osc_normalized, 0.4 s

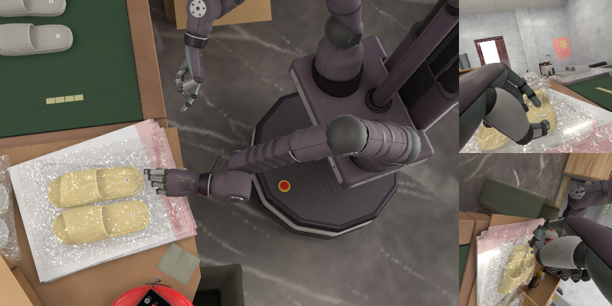R 627 -176 948, 84 15 -53, -38 85 -36, 0, tips 34 88 106, 29 118 140, 5 32 67, -9 29 61, -22 30 57. L 730 9 843, 50 -55 -67, -78 5 -62, 11, tips 15 -22 140, 15 -62 140, 7 -35 79, -9 -32 69, -22 -32 62. Camera 900 505 2547, -22 -26 -94, -93 36 11

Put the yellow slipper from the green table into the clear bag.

[0.000, -0.001, 0.000, 0.000, 0.000, 0.000, 1.00, 0.000, 0.000, 0.000, 0.000, 0.000, 0.000, 0.000, 0.000, 0.000, 0.000, 0.000, 0.000, 0.000, 0.000, 0.000, -0.163, 0.310, 0.311, 0.000, 0.000, 0.000, 0.80, 0.000, 0.000, 0.000, 0.000, 0.000, 0.000, 0.000, 0.000, 0.008, 0.000, 0.000, 0.000, 0.000, 0.000, 0.000]
